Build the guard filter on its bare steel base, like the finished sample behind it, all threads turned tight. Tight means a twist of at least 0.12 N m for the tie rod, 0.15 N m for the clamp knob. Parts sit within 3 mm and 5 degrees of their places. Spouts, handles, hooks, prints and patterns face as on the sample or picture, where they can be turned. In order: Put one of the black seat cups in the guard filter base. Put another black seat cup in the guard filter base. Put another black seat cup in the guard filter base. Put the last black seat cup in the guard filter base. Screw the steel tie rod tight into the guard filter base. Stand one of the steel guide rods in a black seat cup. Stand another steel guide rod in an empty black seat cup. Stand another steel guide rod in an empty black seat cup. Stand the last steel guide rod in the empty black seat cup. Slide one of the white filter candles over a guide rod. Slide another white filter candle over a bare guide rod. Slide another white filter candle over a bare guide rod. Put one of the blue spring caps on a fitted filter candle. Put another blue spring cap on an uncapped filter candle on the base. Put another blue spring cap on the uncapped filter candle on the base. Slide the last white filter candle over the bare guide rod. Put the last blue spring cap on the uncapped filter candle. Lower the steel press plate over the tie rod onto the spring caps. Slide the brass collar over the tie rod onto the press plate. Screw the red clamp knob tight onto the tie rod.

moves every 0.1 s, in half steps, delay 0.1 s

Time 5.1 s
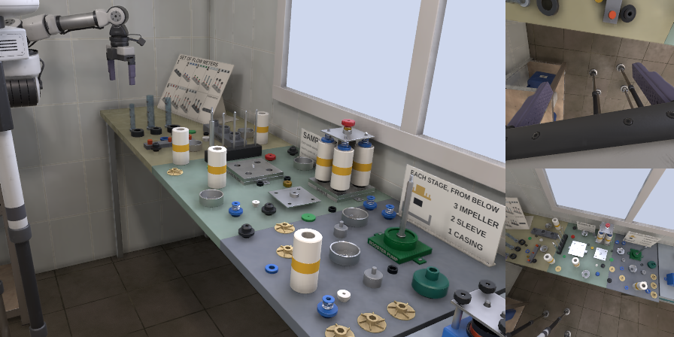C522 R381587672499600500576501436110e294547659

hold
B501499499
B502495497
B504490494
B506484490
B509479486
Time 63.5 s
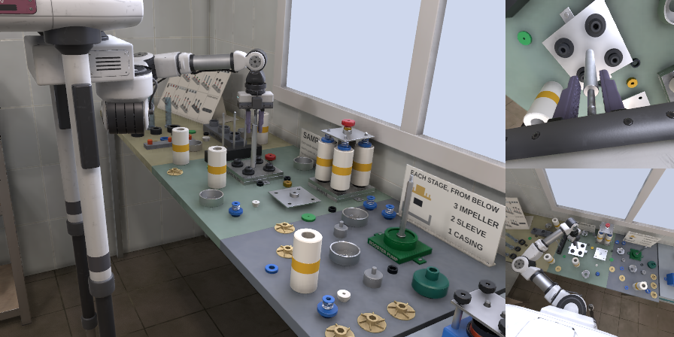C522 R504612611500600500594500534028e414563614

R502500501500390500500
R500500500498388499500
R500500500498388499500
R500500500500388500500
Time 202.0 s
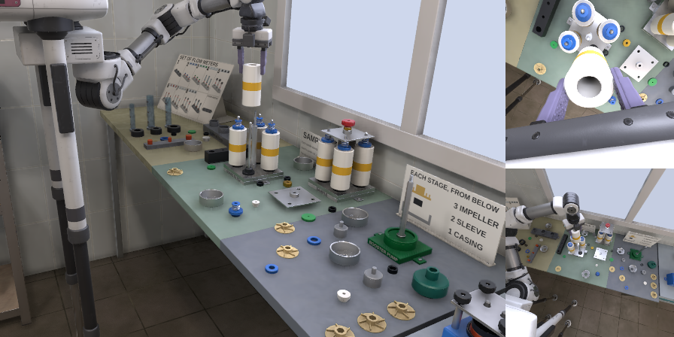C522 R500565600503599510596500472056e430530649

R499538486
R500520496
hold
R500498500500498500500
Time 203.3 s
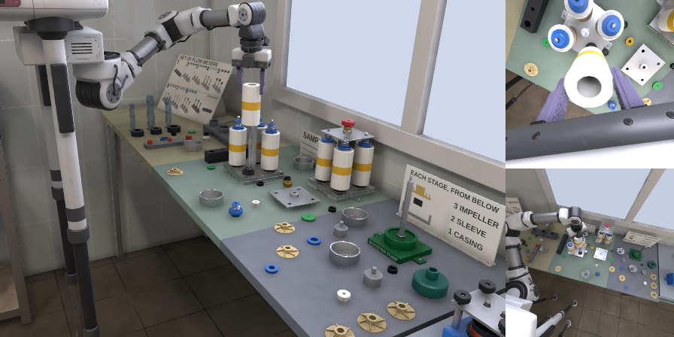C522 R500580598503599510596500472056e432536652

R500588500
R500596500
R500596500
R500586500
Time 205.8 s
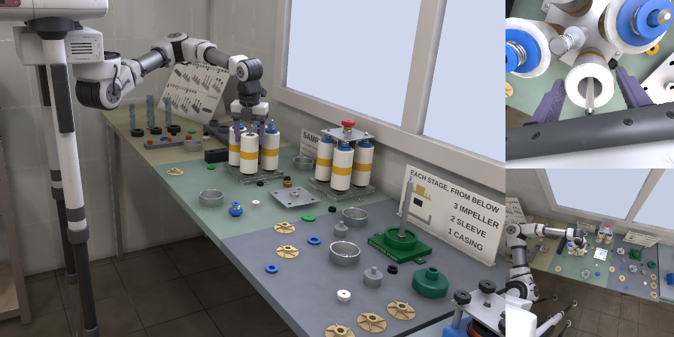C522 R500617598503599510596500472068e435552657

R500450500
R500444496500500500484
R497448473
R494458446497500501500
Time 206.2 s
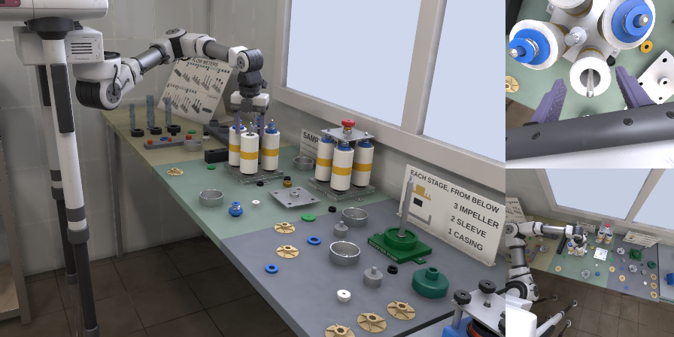C522 R500607598503599510596500473068e435547655

R488482415495500502500
R486506398495500502500
R486528391495502502500
R486538391495500502500
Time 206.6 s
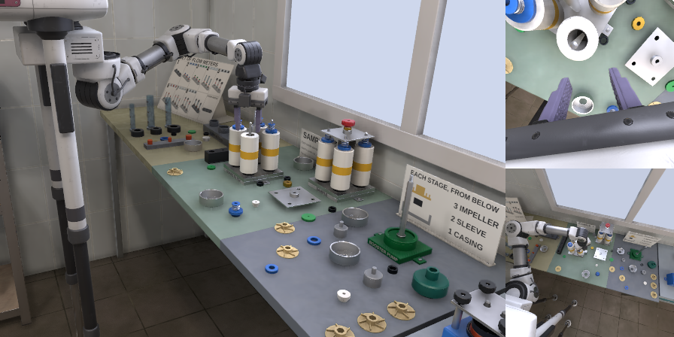C522 R498605581503600507596499472052e444546648

R486546394495500502500
R486548394495500502500
R487554396495500502500
R485558400495500502500
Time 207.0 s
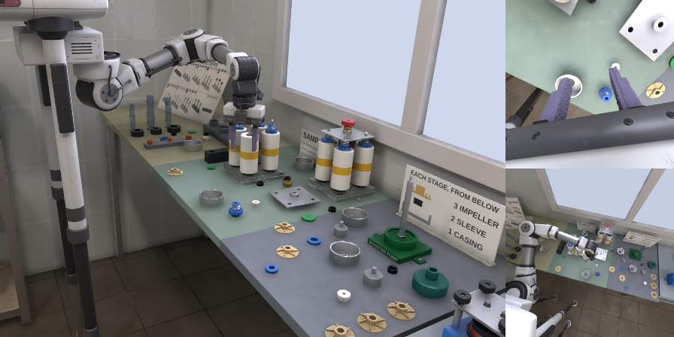C522 R495614559501600504596500472052e457549637

R488562404
R489562409495500502500
R491562422
R492556441496500500500
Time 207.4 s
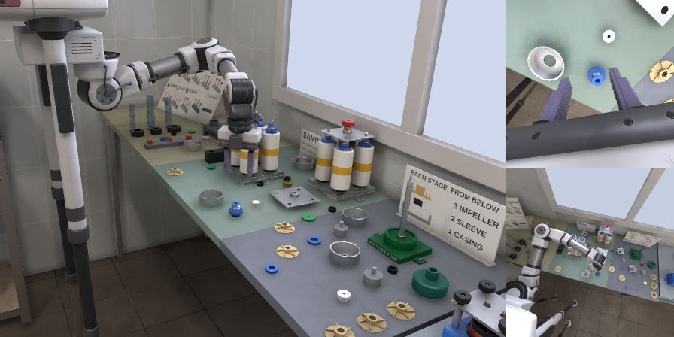C522 R493626540500600501596500472052e467556624

R494546467
R497536485
R499520497
hold
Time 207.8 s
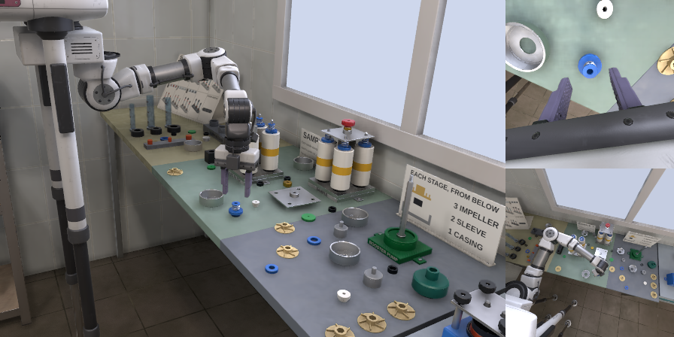C522 R492635534500600500596500472052e470560620

hold
R502514501
R502530501
R500540500
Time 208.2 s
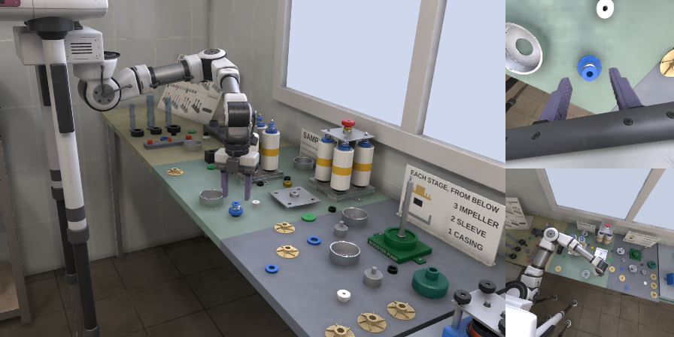C522 R492638534501600500596499472052e470561620

R500540500
R500538500
R500532500
R500520500
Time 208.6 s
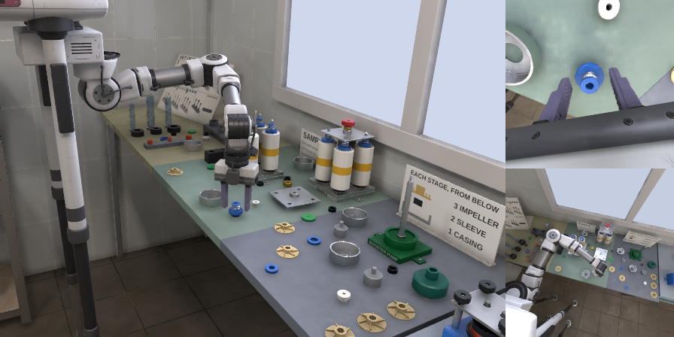C522 R492646534501600500596499472052e471565619

hold
hold
R500500500500500500483
hold
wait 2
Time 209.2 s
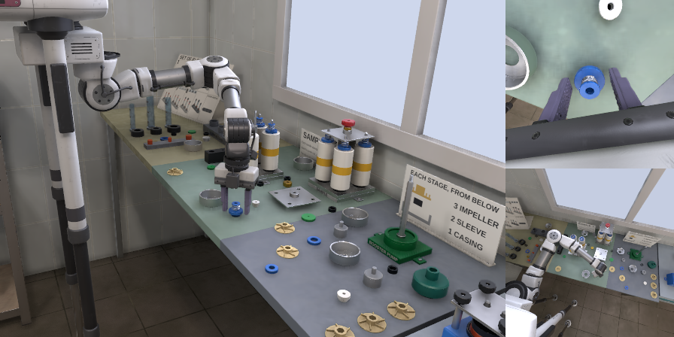C522 R492647534501600500596499472052e471566619

hold
hold
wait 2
R500486500
R500470500
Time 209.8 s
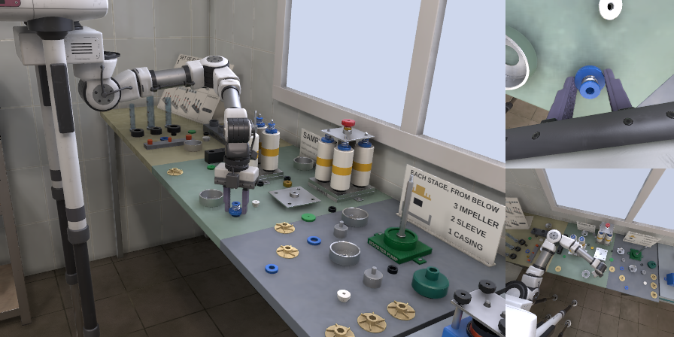C522 R492647534501600500596499472038e471565619

R500454500
R500448500
R500438500
R500432504
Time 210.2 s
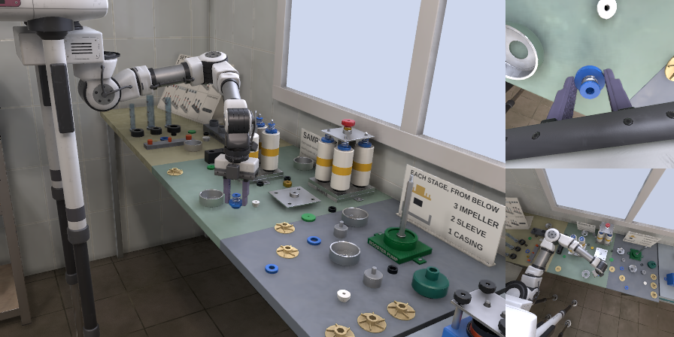C522 R492638534501600500596499472038e470560620

R502422524
R506416547
R510412568
R509416578
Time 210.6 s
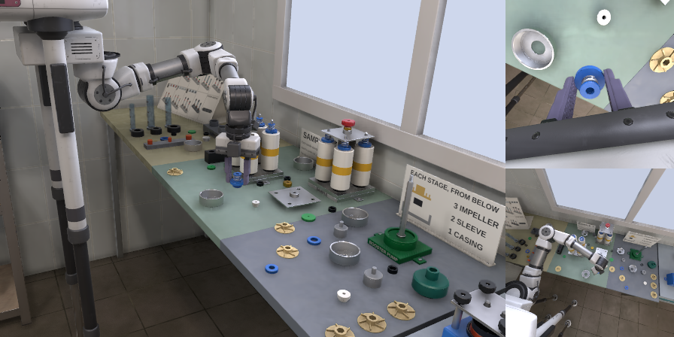C522 R493622540501600500596499472038e464552628

R511418587
R511422591
R513426595
R512430596
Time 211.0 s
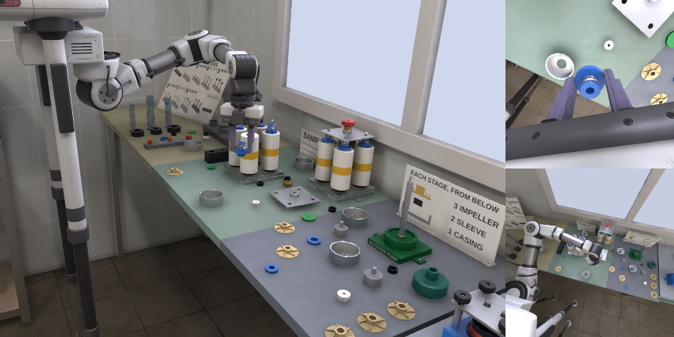C522 R495605558501600500596499472038e452546640

R513434599
R512436601
R513440604
R514446602
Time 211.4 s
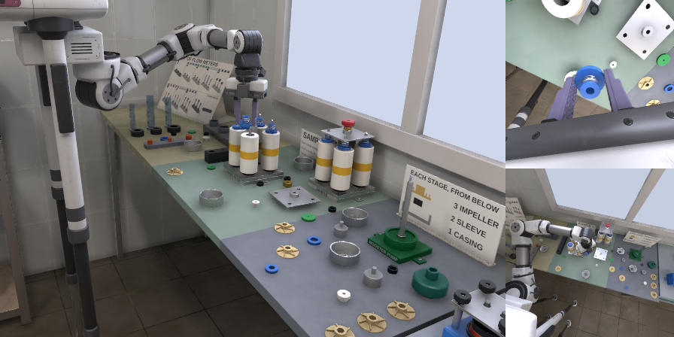C522 R497592577501600499596499472038e440543650

R513458592
R510474579
R506494559
R504508537
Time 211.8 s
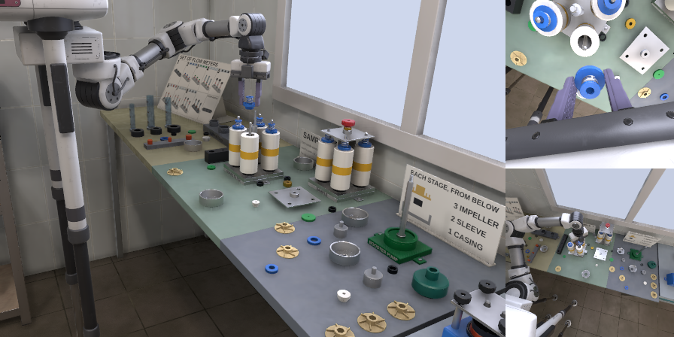C522 R499585595500600500596500472038e433543655

R504510518
hold
hold
hold
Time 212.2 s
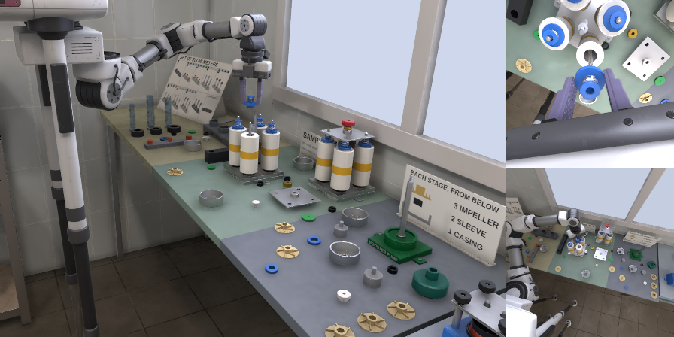C522 R500586599500600500596500472038e432544656

R501514498
R502528497
R502546497
R501554498
R500550500
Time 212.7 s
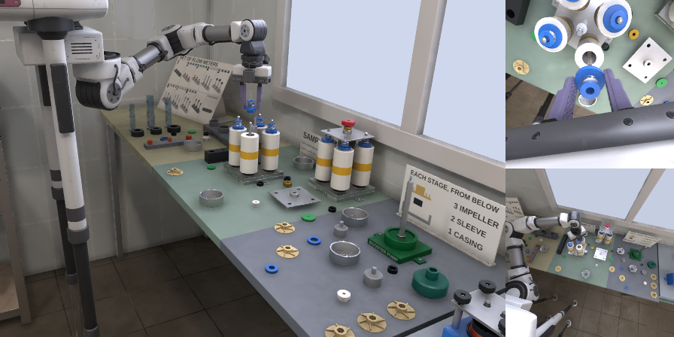C522 R500592598500600500596500472038e433548657

R500538500
R500532500
R500532500
R500534500
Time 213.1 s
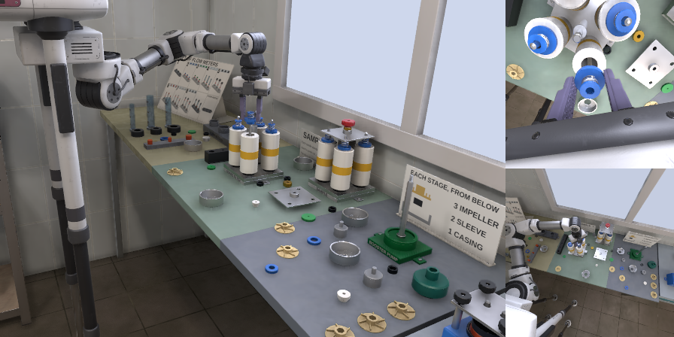C522 R500600598500600500596500472038e433551658

R499534502
R499530502
R500526500
R500524500
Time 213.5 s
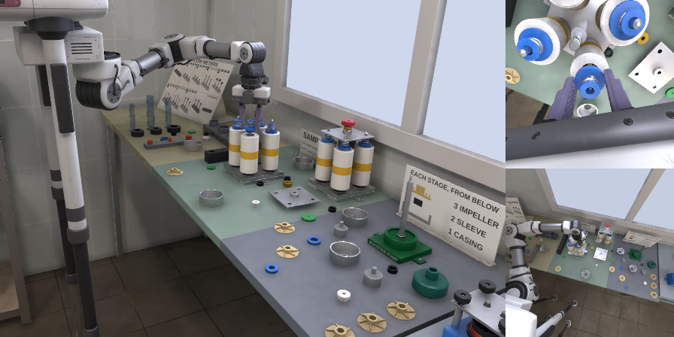C522 R500607598500600500596500472038e433554659

R500520500
R500512500
hold
hold
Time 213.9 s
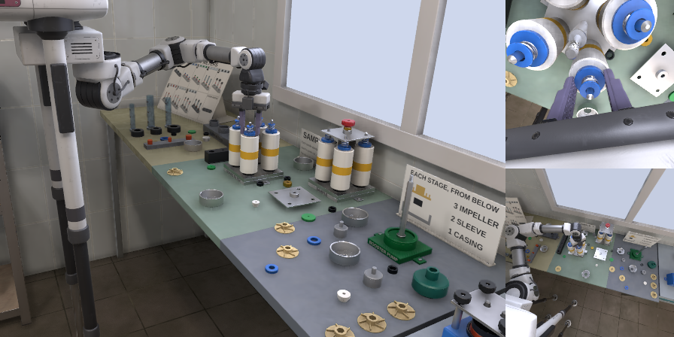C522 R500610598500600500596500472038e433555659

R500500500
hold
R500500500500500500512
hold
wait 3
